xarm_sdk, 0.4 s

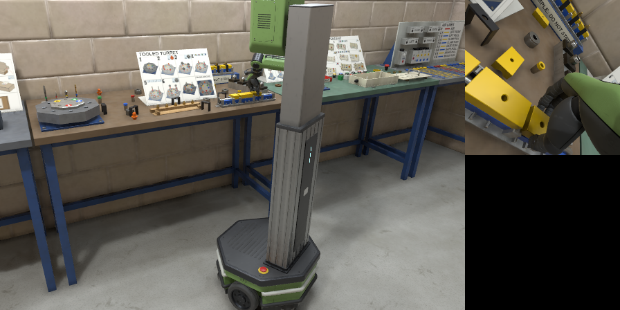R 347 -407 915, -21 -22 -95, 83 -56 -5, 35, tips 15 19 124, 24 68 125, 6 70 125, -10 43 56. Base. Camera -700 1451 1472, 49 -77 -41, -83 -55 3
arm.set_servo_cartesian([346.6, -406.6, 915.3, -177.0, 17.3, 56.7])
arm.set_gripper_position(306)
arm.move_thumb(15.3, 19.3, 124.2)
arm.move_index(24.1, 67.9, 124.9)
arm.move_middle(6.4, 69.8, 125.1)
arm.move_ring(-10.0, 43.3, 55.7)
base.move(0.0, 0.0, 0.0)

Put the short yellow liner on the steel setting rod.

arm.set_servo_cartesian([346.3, -408.2, 912.8, -176.7, 17.6, 56.8])
arm.set_gripper_position(357)
arm.move_thumb(15.4, 16.3, 124.5)
arm.move_index(24.2, 71.8, 125.2)
arm.move_middle(6.3, 73.5, 125.1)
arm.move_ring(-10.0, 43.4, 55.7)
